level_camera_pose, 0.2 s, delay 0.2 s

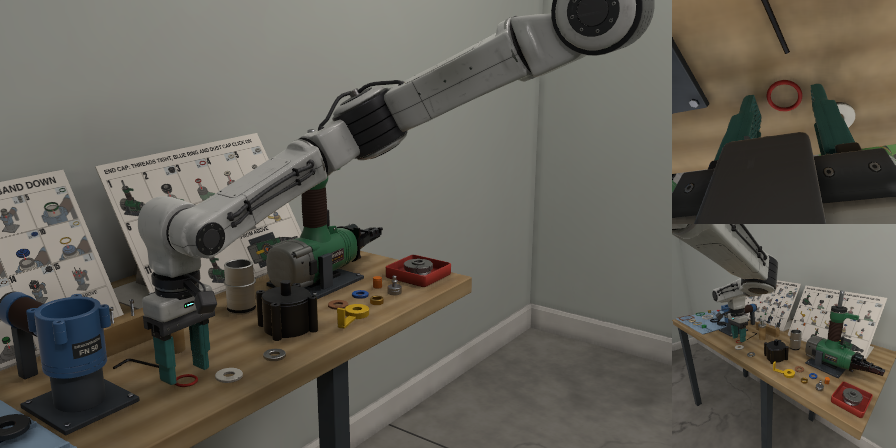R -244 530 1075, 0 100 0, 66 0 75, 51. Camera 555, -1 28 96, 100 3 0
R439632519500600500566500575051

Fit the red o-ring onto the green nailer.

R439636519500600500566500575051
